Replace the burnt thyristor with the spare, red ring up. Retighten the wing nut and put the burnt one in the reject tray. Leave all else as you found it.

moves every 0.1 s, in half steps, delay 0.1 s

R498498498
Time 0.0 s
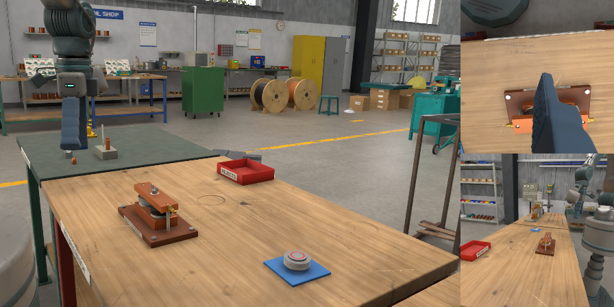C515 R421553455500600500479500598090e408422387

B499503500
B498509500
B495518500
R498498500 B492528500
B490537499
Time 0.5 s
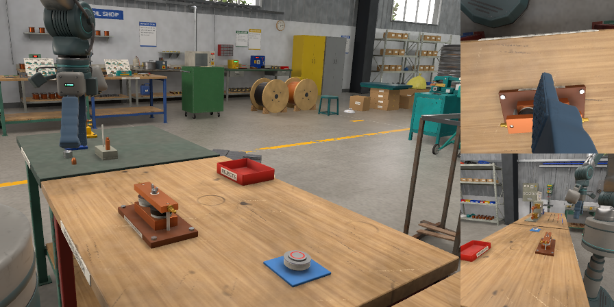C515 R418553459499600501479499598090e407422390

B488545499
B486552500
B484558500
B483562499
B483565499
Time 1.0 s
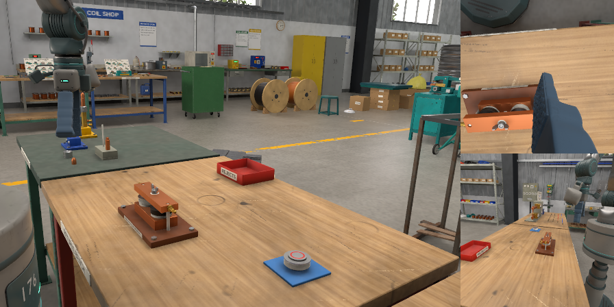C515 R404553487500600500479500598090e392422419

B482567500
B482568500
B482568499
B482565499
B483561500
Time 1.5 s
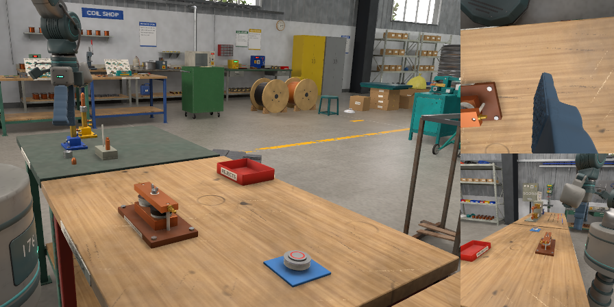C515 R389553517500600500479500598090e378422446

B485556500
B487550499
B488543499
B490535500
B493527500
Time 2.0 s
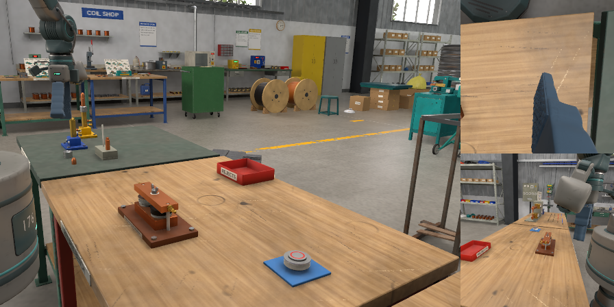C515 R377553542500600500479500598090e365422472

B496517500
B498507500
hold
hold
hold
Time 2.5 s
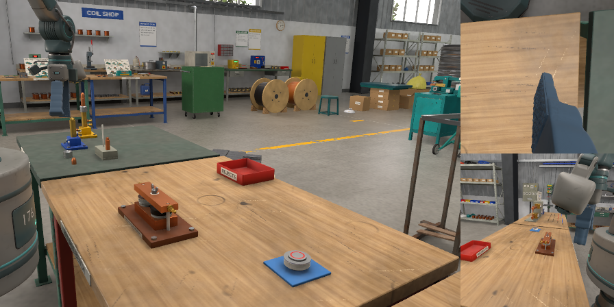C515 R374552547500600500479500598090e361422479

hold
R517504483500500500472
R541508464
R566516447
R582520437
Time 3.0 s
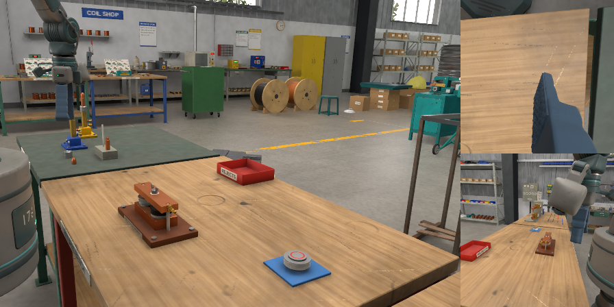C515 R382555541499600500479499598062e364422477

R589524430
R591524428
R591526428
R593524428
R593524428
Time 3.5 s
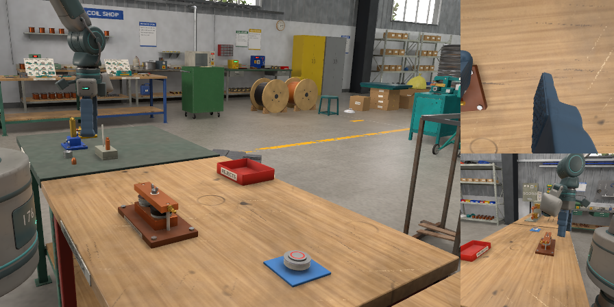C515 R404561525499600501479499598062e371422475

R593524428
R593526428
R593524428
R593524428
R591524428
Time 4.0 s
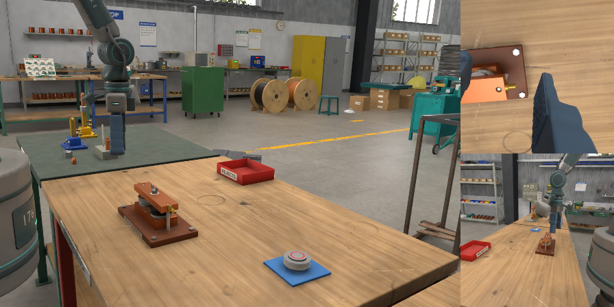C515 R430569506499600501479499598062e386425473

R591524430
R586522435
R568518447
R549512462
R525504481
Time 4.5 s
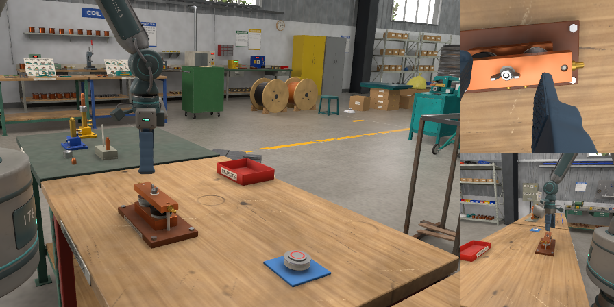C515 R451575490499600501479499598062e401431469

hold
hold
hold
R500498498
hold
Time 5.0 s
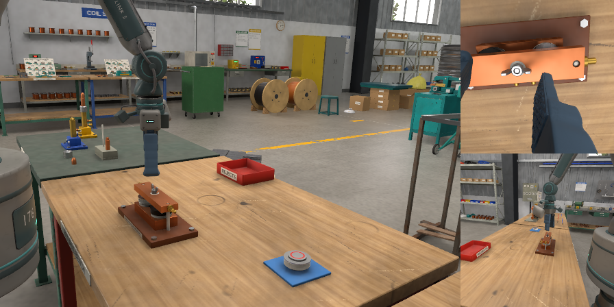C515 R453575489500600500479500598062e404432468

hold
R498496498
hold
hold
hold
R520510491500500500490
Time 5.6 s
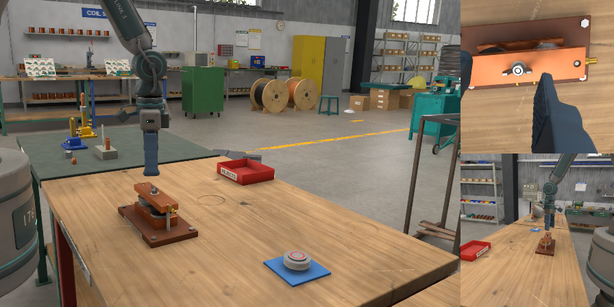C515 R453575488500600500479500598062e403432468

R539522484
R549530480
R545528482
R528528489
R504526498
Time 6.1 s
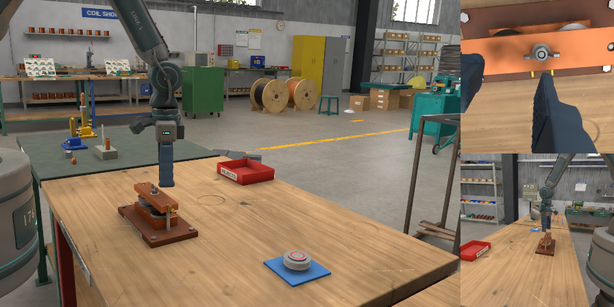C515 R464582485499600500479500598052e412437468

R480518509498504498500
R463506515500508498500
R450498510500508498500
R444496496500508500500
R445498484500508502500
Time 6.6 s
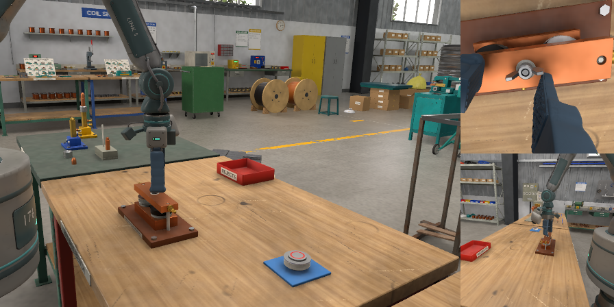C515 R455585486500600500485500599052e411437470

R453496476500508500500
R473498463500510500500
R494498452500510500500
R518498459500508502500
R539498472500508502500
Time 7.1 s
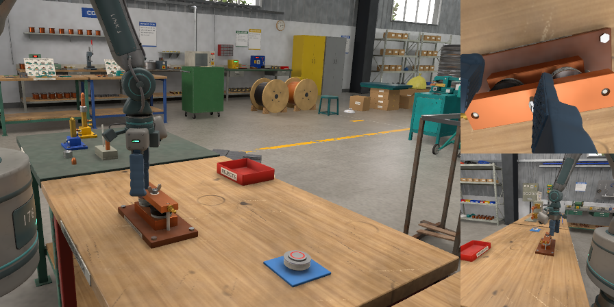C515 R450585477500600500493500600052e410435465

R552498490500510500500
R554496500498510498500
R549496512498508498500
R539496527500508498500
R520498539500508500500
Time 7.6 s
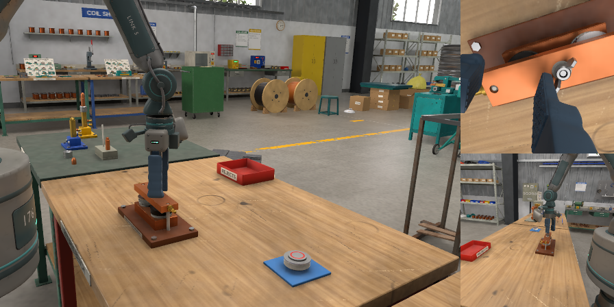C515 R462585478500600500501500600052e415438465

R496498546500510500500
R471498537500510498500
R453496522500508498500
R442496508502508500500
R440498502502510500500
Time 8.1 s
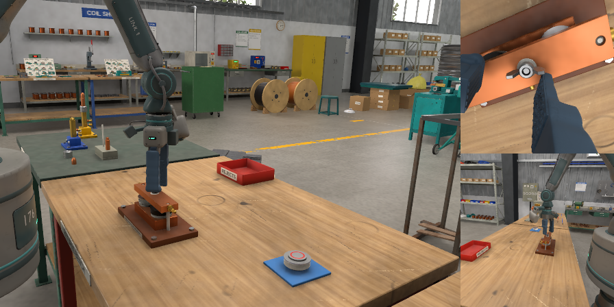C515 R458585486500600499509501600052e413438470

R449498486502510500500
R465498469500508500500
R484498455500508502500
R504496454500508502500
R527496463500510502500
